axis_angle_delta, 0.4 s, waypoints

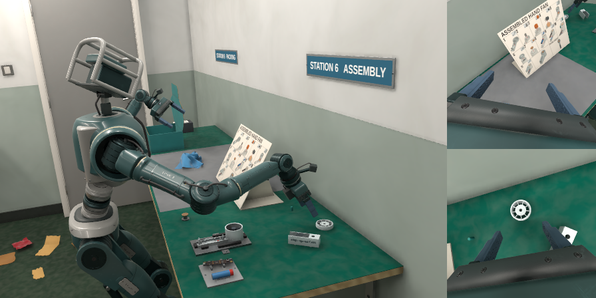R 664 -336 87, 46 -2 -89, -4 -100 0, 84. L 350 421 316, 71 -40 -58, -68 -61 -41, 110. Base. Camera 45 -1487 694, 26 93 -28, 95 -29 -7

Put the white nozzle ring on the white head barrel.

right position: 5.8 -0.8 -1.9; rotation: -0.11 -0.57 -0.82 2.8
left position: 0.0 0.0 0.0
base: 0.0 0.0 0.0
